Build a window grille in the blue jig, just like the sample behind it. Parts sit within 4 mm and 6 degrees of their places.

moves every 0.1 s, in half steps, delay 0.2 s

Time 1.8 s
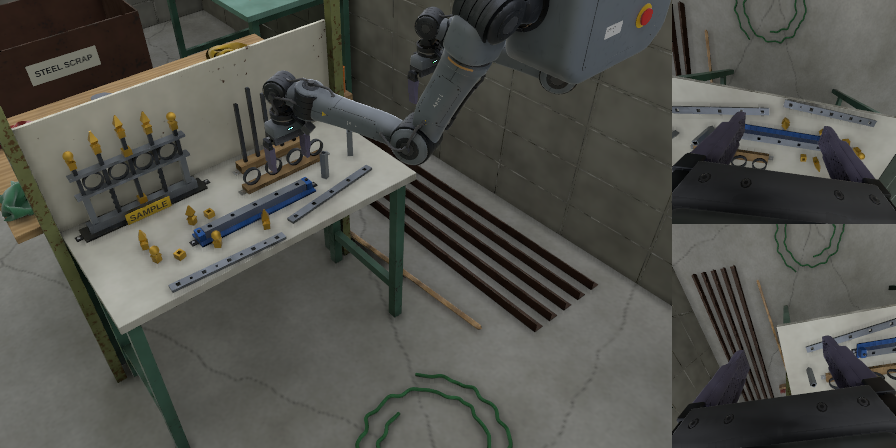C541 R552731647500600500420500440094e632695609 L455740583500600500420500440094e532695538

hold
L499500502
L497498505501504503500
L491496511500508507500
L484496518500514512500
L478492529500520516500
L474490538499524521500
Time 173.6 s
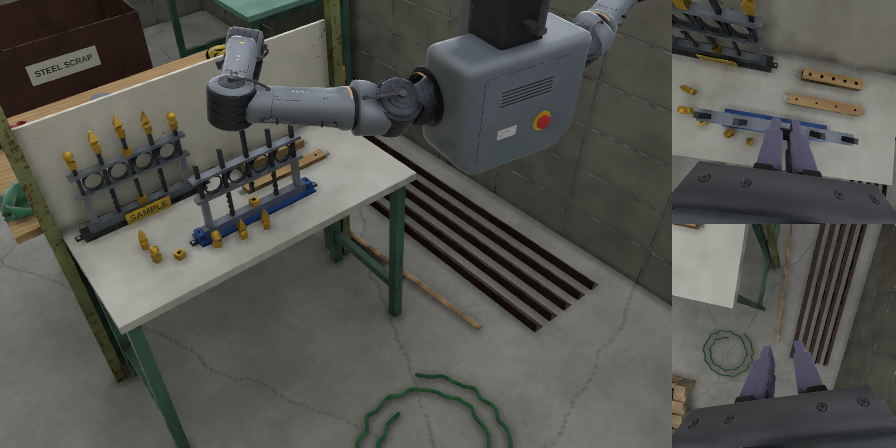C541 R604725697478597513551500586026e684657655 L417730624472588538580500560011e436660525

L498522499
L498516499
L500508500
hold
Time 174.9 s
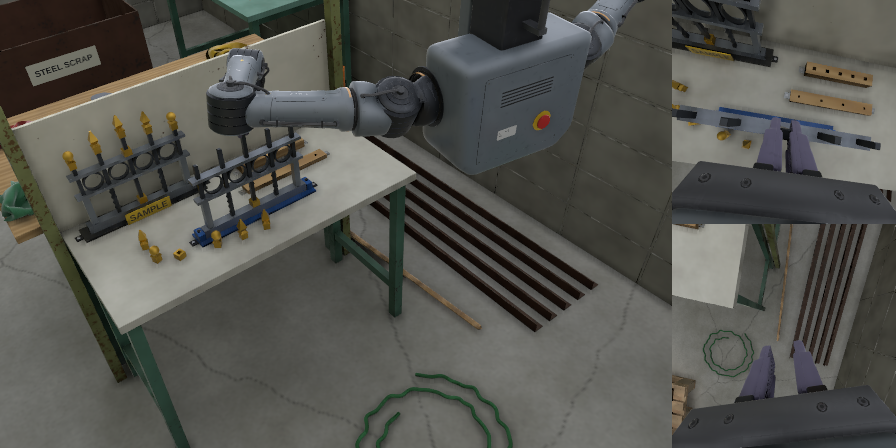C541 R604725697478597513551500586026e684657655 L417742624472588538580500560011e435663526

L499512497
L498504499
hold
hold
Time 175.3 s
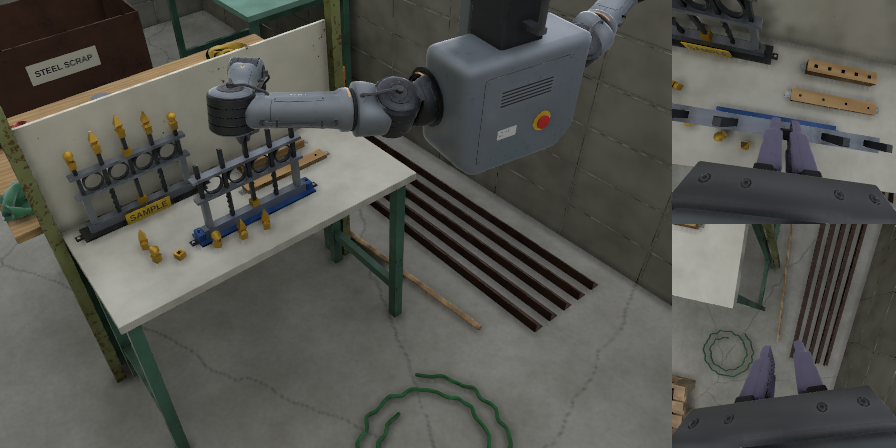C541 R604725697478597513551500586026e684657655 L417746624472588538580500560011e435665526

hold
L498500499500500500516
hold
hold
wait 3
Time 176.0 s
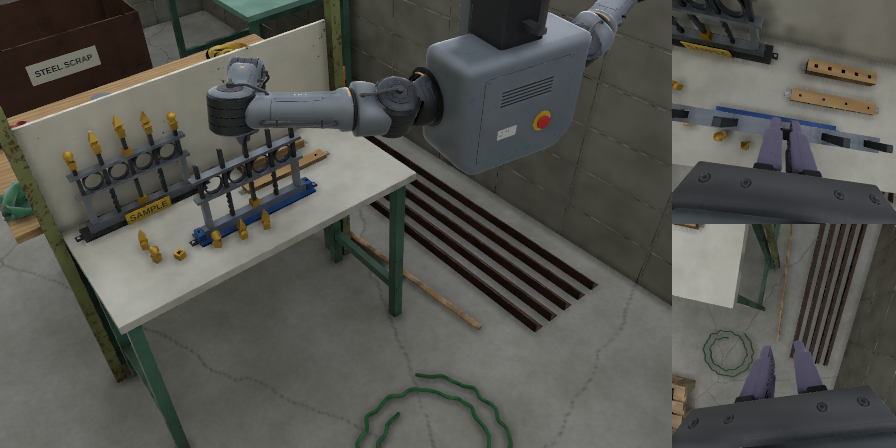C541 R604725697478597513551500586026e684657655 L417746624472588538580500560015e435665526

hold
hold
L510478487
L521456473500500500520
L536460452500496500500
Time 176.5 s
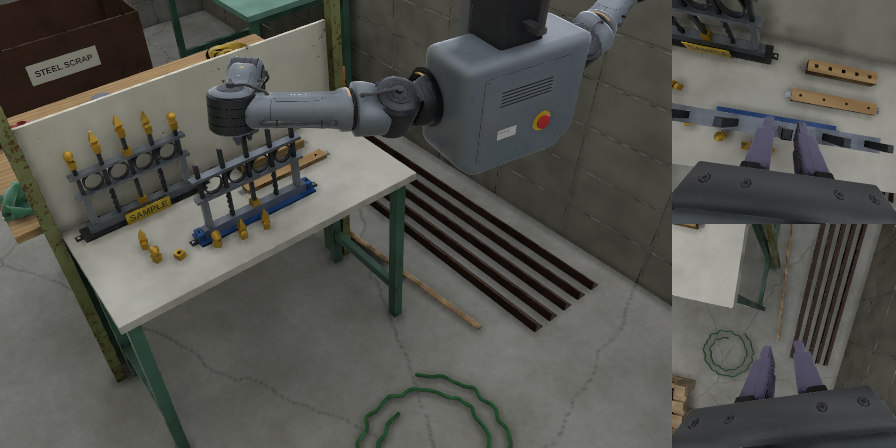C541 R604725697478597513551500586026e684657655 L417746623472588538580500560027e435665526

L546476432500490500500
L546506418500478500500
L536536414498468499500
L515560422498464499500
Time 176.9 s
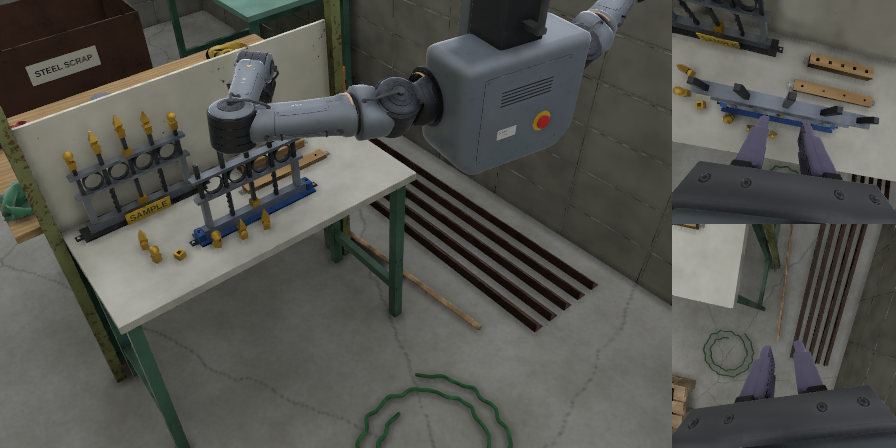C541 R604725697478597513551500586026e684657655 L425739611470588537577500564046e437667515

L492578432500464500500
L471588445500464500500
L456590457498462499500
L444588468500462500500
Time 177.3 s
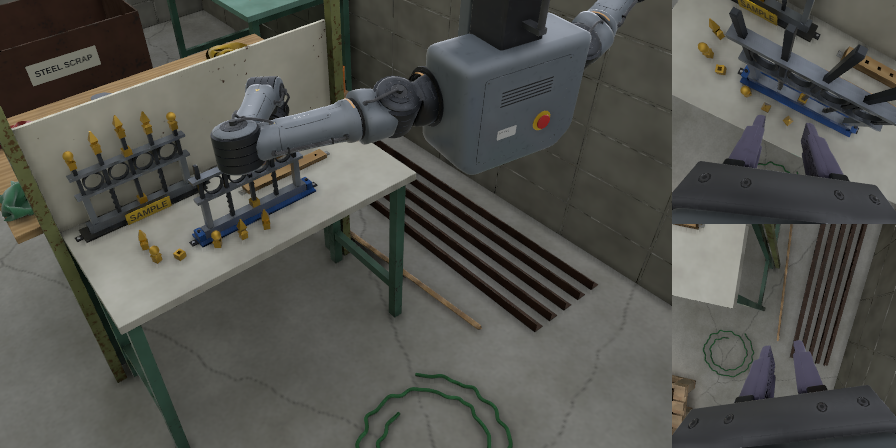C541 R604725697478597513551500586026e684657655 L427753594461588527556500583047e440674506

L438586479500464500500
Re500498500 L436584482500464500500e485510552
L435584488500464500500e484516561
L438586490500464500500e486522569
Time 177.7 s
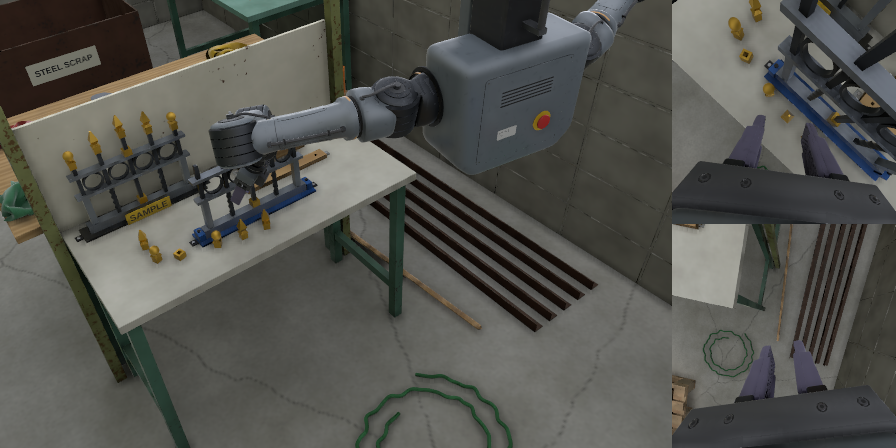C541 R604725697478597513551500586026e684657655 L414773588456589514530500595047e438675511

L442582495502466501500e491526576
L455570496500478500500
L468552499500492500500
L484528500
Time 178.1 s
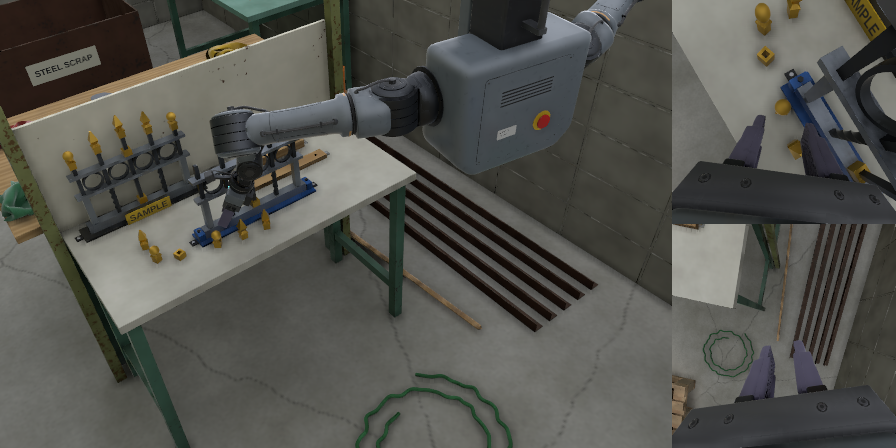C541 R604725697478597513551500586026e684656655 L401792586453588502504500600047e435679526

L496508500
hold
hold
hold
hold
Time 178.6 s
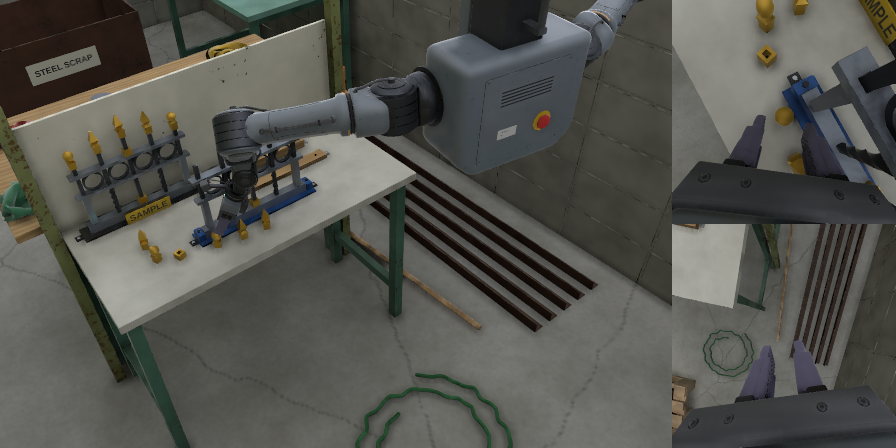C541 R604725697478597513551500586026e684656655 L397797586453588502503500600047e435682531

L493514500500492500500
L485530502500486500500
L482540503500490500500
L480540502500496500500
L480534497
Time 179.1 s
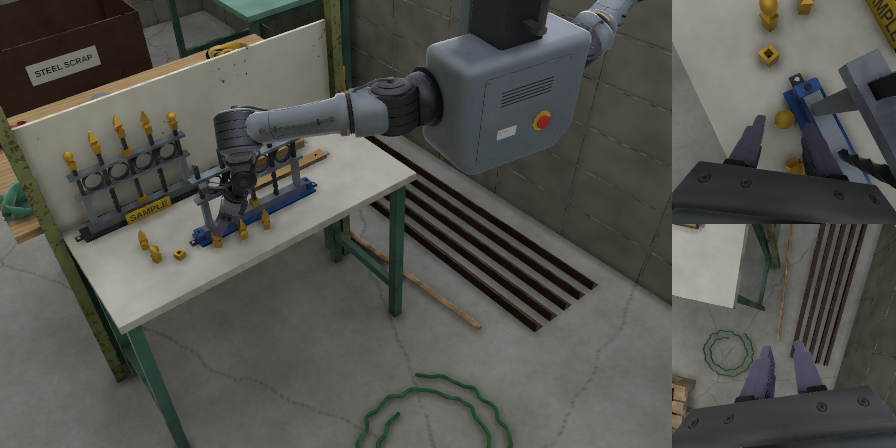C541 R604725697478597513551500586026e684656655 L396800586453588499498500600047e435684535

L485526498
L493514500
hold
hold
